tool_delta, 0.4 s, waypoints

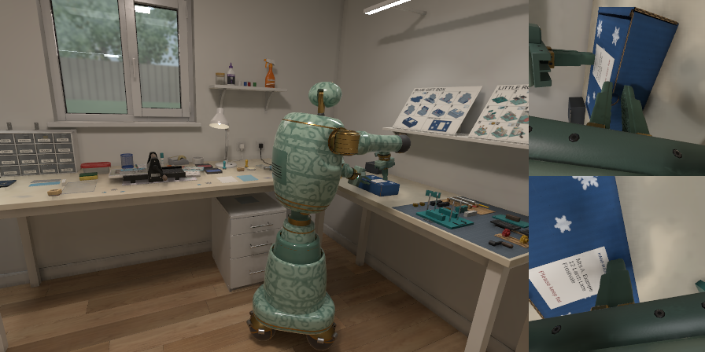R 748 422 1644, 21 98 7, 90 -22 37, 0. L 626 431 1593, 86 38 35, -35 93 -14, 13. Base. Camera 501, 1 26 97, 100 -4 0

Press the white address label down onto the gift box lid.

R501491503500500500500 L500507510500500500500 B500500500
